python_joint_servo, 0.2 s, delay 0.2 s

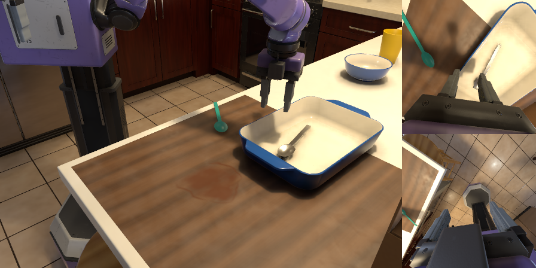R joints 139 0 72 76 106 109 -148, 416 80 1190, 0 0 -100, 0 -100 0, 94. L joints 147 29 -53 76 34 -73 -63, 364 683 1020, 2 0 -100, 33 95 1, 44. Torso joints 750. Camera 1085 581 1398, -83 -9 -55, -10 99 -1
right.servo_j([2.424, 0.007, 1.255, 1.319, 1.853, 1.905, -2.589])
right.gripper.move(0.094)
left.servo_j([2.558, 0.504, -0.932, 1.332, 0.598, -1.274, -1.100])
left.gripper.move(0.044)
torso.move(0.750)

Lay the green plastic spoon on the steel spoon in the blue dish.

right.servo_j([2.425, 0.009, 1.256, 1.321, 1.853, 1.904, -2.588])
left.servo_j([2.687, 0.215, -1.013, 1.863, 0.633, -1.035, -0.959])
